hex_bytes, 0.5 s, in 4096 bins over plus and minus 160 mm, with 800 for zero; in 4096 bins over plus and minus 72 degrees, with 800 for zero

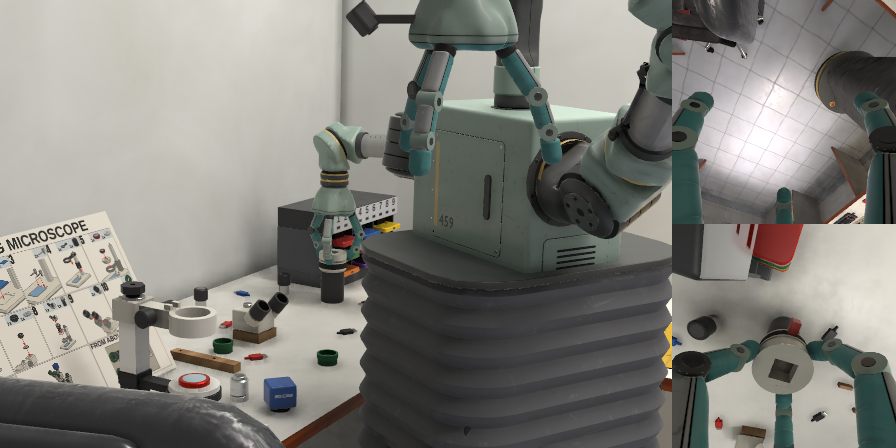R 3 536 2205, 0 100 0, 72 0 -69, 51, tips 0 -35 146, 28 16 145, -29 16 145. L 114 132 954, 1 100 0, -50 0 87, 142, tips 0 82 147, 71 -41 147, -71 -41 147. Base. Camera 638, 0 21 98, 100 -2 0

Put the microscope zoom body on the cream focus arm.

7F27FF76B800800800BFA80080080080080080080F8047FC8008097FD800800800000800800800800800800800800800800800800
